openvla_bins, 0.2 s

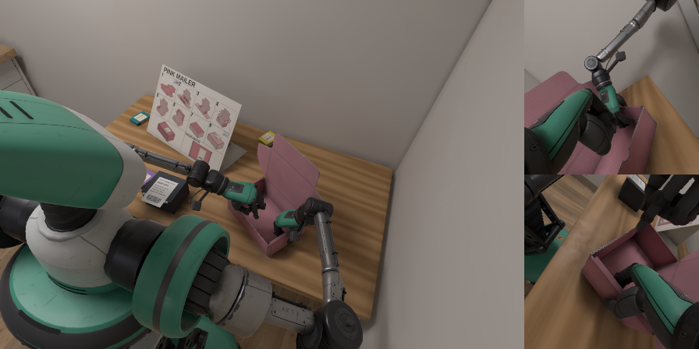R 81 215 1036, 10 75 66, -82 -32 48, 4, tips 16 36 124, 23 58 125, 5 53 122, -10 43 57, -22 41 52. L -17 127 971, 40 68 61, -89 14 43, 0, tips 21 -44 81, 18 -46 124, 6 -44 74, -10 -40 66, -22 -39 60. Base. Camera 937, 6 -67 -74

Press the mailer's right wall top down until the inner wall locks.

131 132 125 128 126 127 0 128 128 128 128 128 127 128 128 128 128 128 128 128 128 128 133 135 122 129 122 121 0 128 128 128 128 128 128 128 128 128 128 128 128 128 128 128 128 128 128
